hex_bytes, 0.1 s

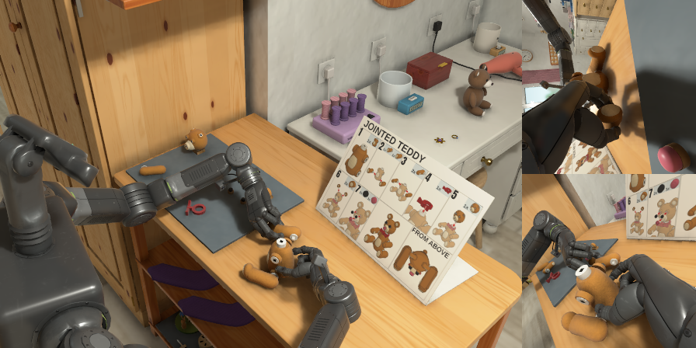R 56 984 935, -79 42 44, 47 -3 88, 28, tips 17 19 124, 15 78 126, 6 45 62, -10 43 56, -22 42 51. L 40 997 1064, 69 71 -13, 20 -1 98, 28, tips 15 -25 124, 23 -68 125, 6 -68 125, -10 -43 56, -22 -42 51. Base. Camera 1028, 0 61 80, 100 1 0

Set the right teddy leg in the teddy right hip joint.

800800800800800800DDD8008008008008008008008008008008008008008008007FA7A58248897F688CDCC800800800800800800800800800800800800800800800800800800
